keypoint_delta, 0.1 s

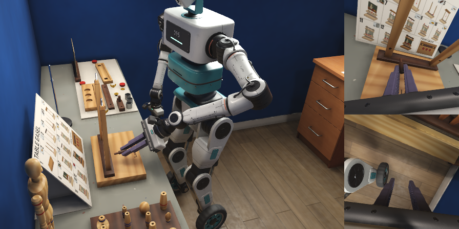R -72 1241 1772, 0 100 0, -51 0 86, 42. L -164 837 1033, -80 60 2, -33 -46 83, 13. Base. Camera 1728, 1 54 84, 100 -3 0

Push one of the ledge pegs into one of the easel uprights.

R500500500 L511509471494491489484479508 B500500500
